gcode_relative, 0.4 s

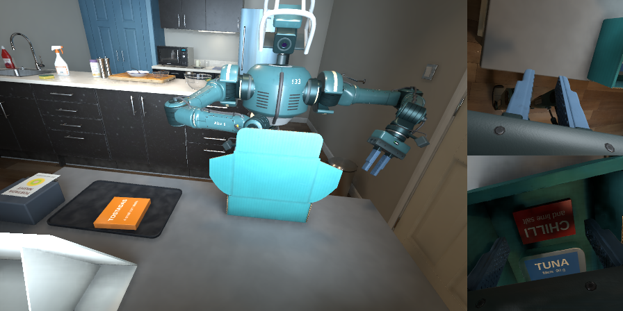R 451 -91 63, 0 -2 -100, -100 -2 0, 89. L 388 305 133, 27 -42 -87, 0 -90 44, 26. Base. Camera 1047 -107 477, -89 -6 -46, -10 99 5

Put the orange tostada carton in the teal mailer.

T1 G91 G1 X-9.4 Y-24.5 Z62.5 A-1.0 B0.0 C21.1 S89.1
T2 G91 G1 X0.3 Y-0.3 Z0.7
